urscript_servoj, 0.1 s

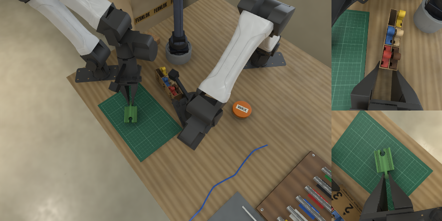R joints 65 -29 151 51 111 -113, 224 -181 44, 37 -4 -93, -6 -100 2, 10. L joints 43 37 92 66 54 64, 216 -26 29, -56 -28 -78, -44 90 -1, 32. Camera 594 -69 647, -48 0 -88, 7 100 -4
servoj([1.1316, -0.5060, 2.6272, 0.8922, 1.9314, -1.9788]) # right
rq_move(220) # right
servoj([0.7506, 0.6484, 1.6137, 1.1561, 0.9444, 1.1101]) # left
rq_move(147) # left

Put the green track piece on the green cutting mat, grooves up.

servoj([1.1344, -0.4966, 2.6872, 0.8098, 1.9331, -1.9772]) # right
rq_move(229) # right
rq_move(150) # left
